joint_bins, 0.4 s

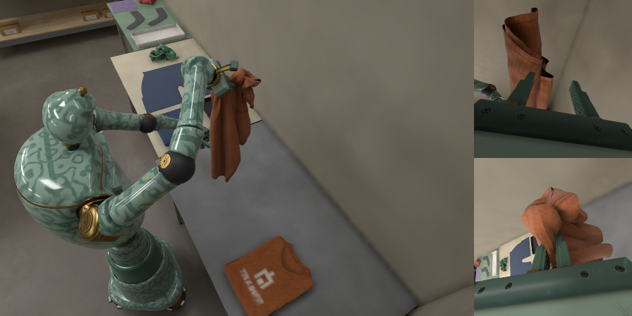R joints 131 14 -93 69 -108 81 -132, 569 -5 1566, 70 30 -65, 1 -91 -42, 11. L joints 57 15 -83 15 -22 104 22, 570 128 1107, 22 -95 21, 97 23 0, 60. Torso joints 516. Base. Camera 177 -745 2193, 32 54 -78, 89 -46 4

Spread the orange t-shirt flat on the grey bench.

128 128 128 128 128 128 128 14 128 128 128 129 128 128 128 140 128 128 128 128
